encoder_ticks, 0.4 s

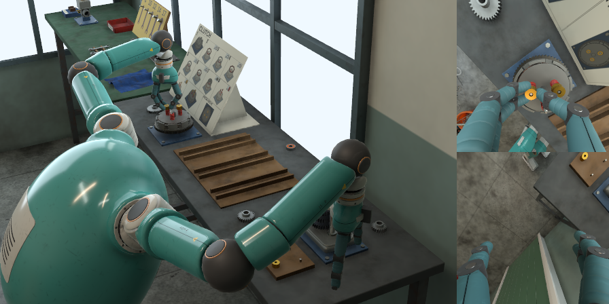R joints 156 108 -98 93 107 -114 -31, 430 -475 225, 0 1 -100, 65 76 1, 126, tips 0 -75 146, 12 74 147, -12 74 147. L joints 132 128 -97 87 -80 97 -46, 342 646 102, 0 0 -100, 84 -54 0, 7, tips 0 12 144, 12 -11 146, -12 -12 146. Torso joints 327. Base. Camera -112 -1413 1070, 27 83 -49, 94 -33 -4
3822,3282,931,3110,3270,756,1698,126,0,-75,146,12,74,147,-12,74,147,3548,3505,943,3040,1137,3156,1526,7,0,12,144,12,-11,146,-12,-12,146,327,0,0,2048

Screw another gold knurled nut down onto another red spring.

3824,3282,933,3110,3270,754,1698,126,0,-75,146,12,74,147,-12,74,147,3576,3515,934,3052,1126,3170,969,0,0,-8,133,12,5,139,-12,5,137,326,0,0,2048
